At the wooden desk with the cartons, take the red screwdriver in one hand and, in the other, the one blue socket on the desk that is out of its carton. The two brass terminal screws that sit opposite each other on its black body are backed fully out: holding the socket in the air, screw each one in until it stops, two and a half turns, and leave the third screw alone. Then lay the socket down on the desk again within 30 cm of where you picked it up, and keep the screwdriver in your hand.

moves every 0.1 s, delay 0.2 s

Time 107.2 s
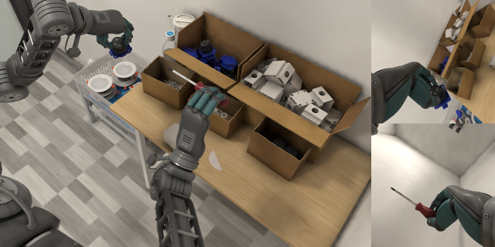C553 R514636369557501583494400505018t515531623i522564625m504563624r487562621e499620247 L453645427499592539412518456027t515475624i524432625m506433625r489456556e371669412

L505509499483480484500e490495512
L510523496487481491500e493493512
L516540492491482499500e501491511
L520549491493483503500e507490507
L520551491494483503500e512497495
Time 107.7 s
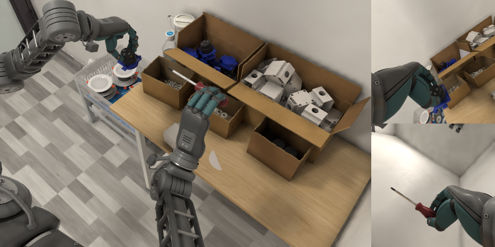C553 R514636369556501583494400505018t515531623i522564625m504563624r487562621e499620247 L458653425515598513439520423027t515475624i523432625m506433625r489456556e367666418

L519551492494484503500e514505483
L516552492494486503500e513511478
L511551495496491502500e504512482
L505549498e494513488
L501545500e490512492
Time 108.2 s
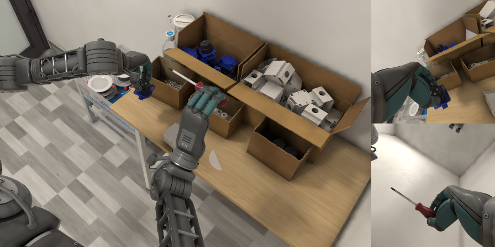C553 R514636369557501582494400505018t515531623i522564625m504563624r487562621e499620247 L467679421507600505463507407027t515475624i523432625m506433625r489456556e372666414

L500540500e490511494
L500526500
L500514500
L500508500
L500507500
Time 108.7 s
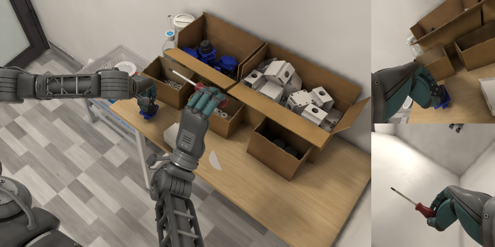C553 R514636369557501582494400505018t515531623i522564625m504563624r487562621e499620247 L468701420506600504466506406027t515475624i523432625m506433625r489456556e369672410

L500504500
hold
hold
Lt501484496i499509498m500507498
L500500500t500495499i500503499m500503499
Lt500501500i500499500m500499500
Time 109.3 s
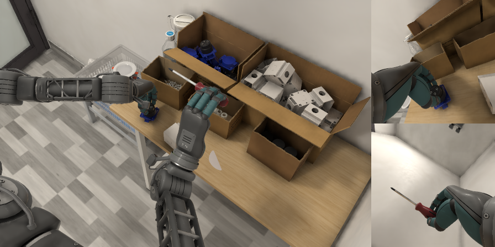C553 R514636369556501583494400505018t515531623i522564625m504563624r487562621e499620247 L469704420506600504466506406027t515475624i523432625m506433625r489456556e368673409

Lt500503500i500497500m500497500
Lt500504500i500495500m500495500
Lt500514500i500486500m500485500r500502504
Lt500512500i500488500m500488500r501503506
Lt500508500i500492500r501503507
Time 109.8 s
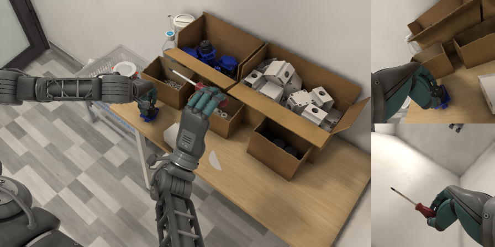C553 R514636369556501583494400505018t515531623i522564625m504563624r487562621e499620247 L469704420506600504466506406034t515478624i524429625m506430625r489456556e368673409

Lr500501505
Lr500500504
L500498500
L500487500t500499500r500500502
L500476500
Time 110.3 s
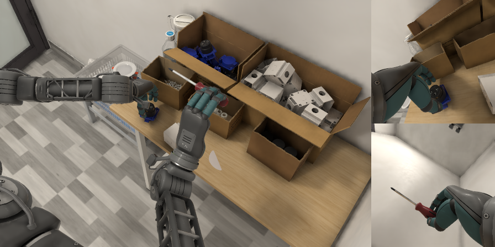C553 R514636369556501583494400505018t515531623i522564625m504563624r487562621e499620247 L469704420506600504466506406057t515489624i524418626m506418625r490460564e368673409

L500469499
L497468497
L493464492e505492506
L488461486e505492506
L486459484
